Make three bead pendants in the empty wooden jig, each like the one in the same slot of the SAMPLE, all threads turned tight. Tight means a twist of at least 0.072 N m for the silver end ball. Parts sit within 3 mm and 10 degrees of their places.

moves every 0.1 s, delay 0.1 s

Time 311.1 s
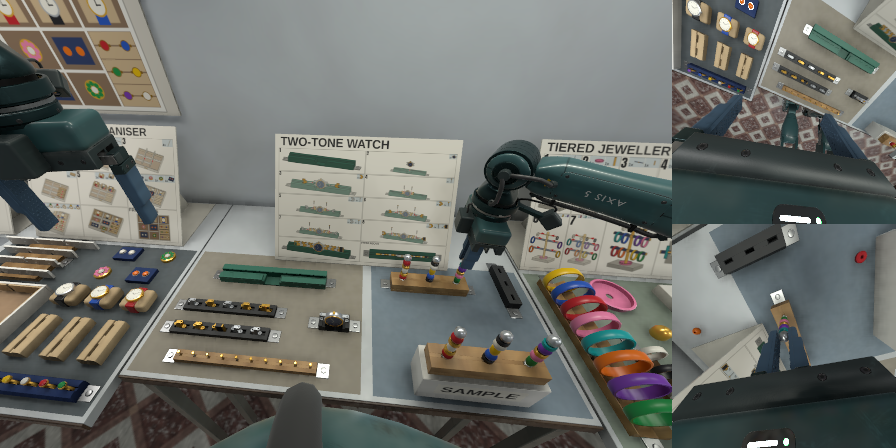C540 R564602341500600502477502403014e618546287 L424556314500600500599500512110e375523262

R500500500500506500500
R500500500500505500500
R500500500500505500500
R500500500500504500500
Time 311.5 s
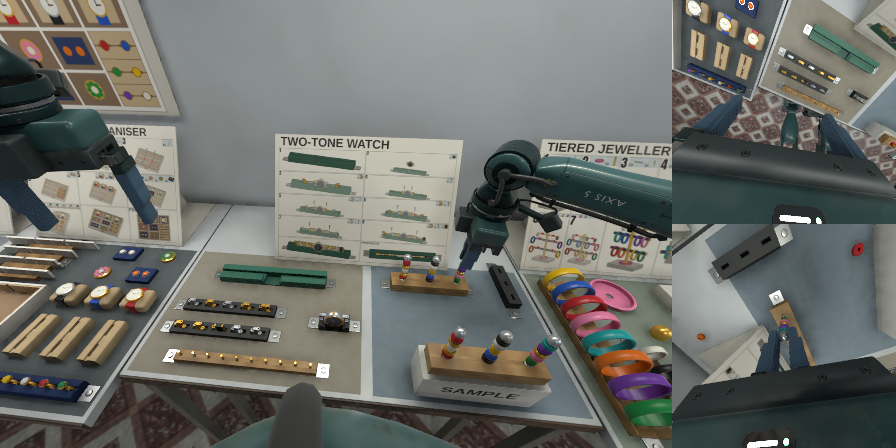C540 R564602341500600502469502405014e618547287 L424556314500600500599500512110e375523262

R500500500500503500500
R500500500500503500500
hold
hold
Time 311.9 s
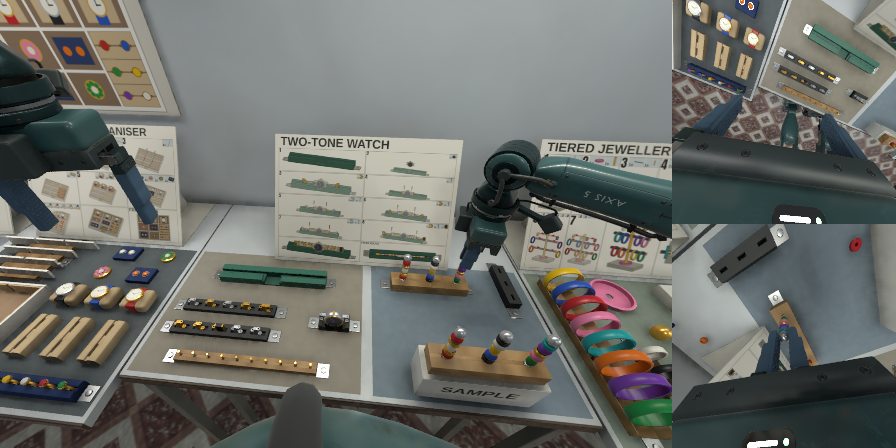C540 R564602341500600502466502406014e618547287 L424556314500600500599500512110e375523262

R500500500500503500500
R500500500500506500500
R500500500500507500500
R500500500500506500500
